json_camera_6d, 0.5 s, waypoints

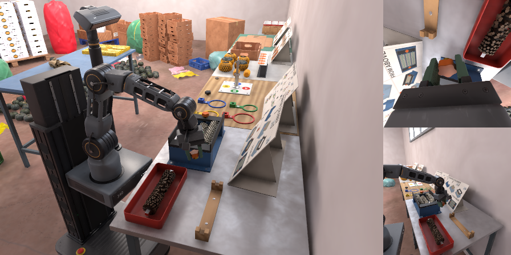R 12 101 1025, 20 88 43, -98 21 3, 34. Base. Camera 757, -1 -86 -51
{"arm": {"position": [0.012, 0.101, 1.025], "rotation": [0.064, 0.423, -0.904, -0.978, 0.205, 0.026], "gripper": 0.034}, "base": [0.000, 0.000, 0.000]}

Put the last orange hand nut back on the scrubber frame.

{"arm": {"position": [0.011, 0.063, 1.049], "rotation": [0.402, 0.349, -0.847, -0.892, 0.360, -0.275], "gripper": 0.000}, "base": [0.000, 0.000, 0.001]}
